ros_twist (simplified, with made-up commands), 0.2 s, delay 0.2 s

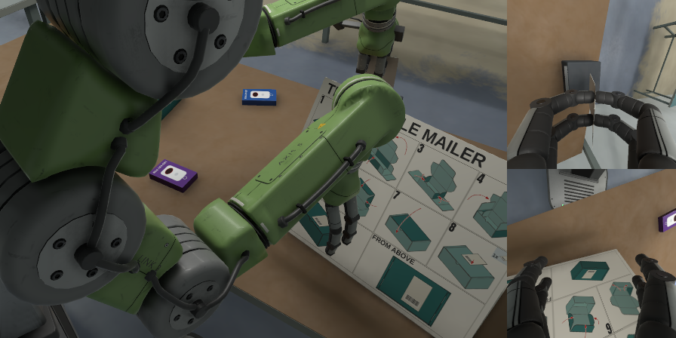R 349 -84 920, -3 29 -96, -9 95 29, 126, tips 19 -73 146, 18 73 146, -18 73 146, -18 -73 146. L 689 137 987, 41 28 -87, 72 48 50, 0, tips 18 10 129, 18 -3 128, -18 -3 129, -18 9 129. Base. Camera -20 -485 1494, 40 63 -67, 84 -54 0

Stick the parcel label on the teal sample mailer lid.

right_twist: {linear: {x: 0.001, y: -0.010, z: -0.001}, angular: {x: 0.01, y: 0.00, z: 0.00}}
right_gripper: {position: 0.126}
right_thumb: {thumb_x: 0.000, thumb_y: 0.000, thumb_z: 0.000}
right_index: {index_x: 0.000, index_y: 0.000, index_z: 0.000}
right_middle: {middle_x: 0.000, middle_y: 0.000, middle_z: 0.000}
right_ring: {ring_x: 0.000, ring_y: 0.000, ring_z: 0.000}
left_twist: {linear: {x: 0.001, y: -0.010, z: 0.001}, angular: {x: 0.00, y: 0.00, z: 0.00}}
left_gripper: {position: 0.000}
left_thumb: {thumb_x: 0.000, thumb_y: 0.000, thumb_z: 0.000}
left_index: {index_x: 0.000, index_y: 0.000, index_z: 0.000}
left_middle: {middle_x: 0.000, middle_y: 0.000, middle_z: 0.000}
left_ring: {ring_x: 0.000, ring_y: 0.000, ring_z: 0.000}
cmd_vel: {linear: {x: -0.008, y: 0.033}, angular: {z: 0.06}}
